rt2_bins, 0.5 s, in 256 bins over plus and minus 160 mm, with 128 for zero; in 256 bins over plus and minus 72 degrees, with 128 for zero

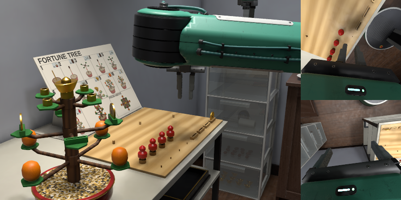R 410 -408 342, 0 0 -100, 0 100 0, 110. L 503 70 163, 0 0 -100, -97 -24 0, 22. Base. Camera 184 998 431, 41 -87 -28, -91 -42 -1

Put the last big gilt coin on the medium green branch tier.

0 128 128 128 128 128 128 0 115 37 97 128 128 112 205 128 128 128
